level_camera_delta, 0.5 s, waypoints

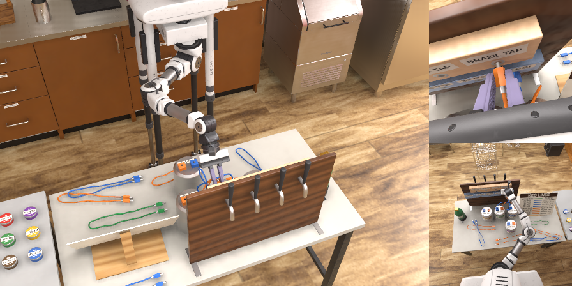R 31 1336 1119, 23 76 -60, -94 0 -35, 17. Base. Camera 2450, 1 71 71, 100 -1 0

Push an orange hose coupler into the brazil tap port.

R507503483497500499484 B500500500
